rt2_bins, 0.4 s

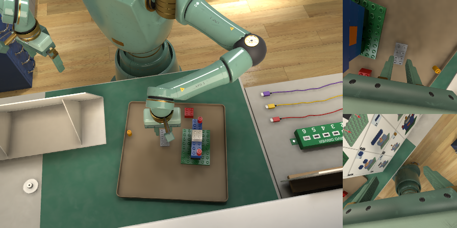R 475 -5 217, 0 0 -100, 0 -100 0, 110. L 435 399 51, 1 -1 -100, 55 -83 1, 29. Base. Camera 790 671 978, -40 -27 -88, -52 86 -2

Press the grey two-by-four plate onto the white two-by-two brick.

0 128 128 128 128 128 128 0 129 130 122 128 128 128 188 128 128 128
